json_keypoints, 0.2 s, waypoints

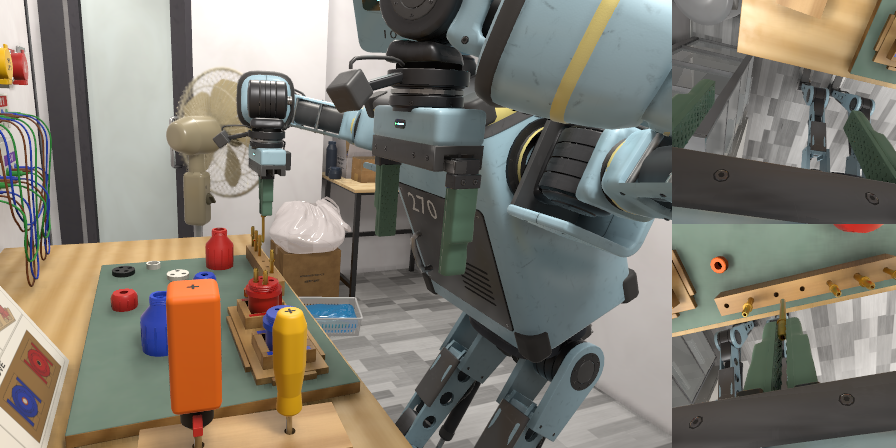R 372 -204 166, 0 0 -100, 0 -100 0, 6. L 360 332 258, -1 1 -100, 0 -100 -1, 110. Base. Camera 593 705 383, -37 -90 -25, -93 37 5
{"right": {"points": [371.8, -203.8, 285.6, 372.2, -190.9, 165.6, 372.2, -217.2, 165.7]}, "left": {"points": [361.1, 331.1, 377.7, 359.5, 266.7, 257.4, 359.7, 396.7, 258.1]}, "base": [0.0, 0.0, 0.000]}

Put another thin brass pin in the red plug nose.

{"right": {"points": [386.4, -149.5, 303.0, 386.4, -139.4, 183.0, 386.4, -159.7, 183.0]}, "left": {"points": [361.9, 332.0, 376.2, 360.1, 267.5, 256.0, 360.3, 397.5, 256.5]}}
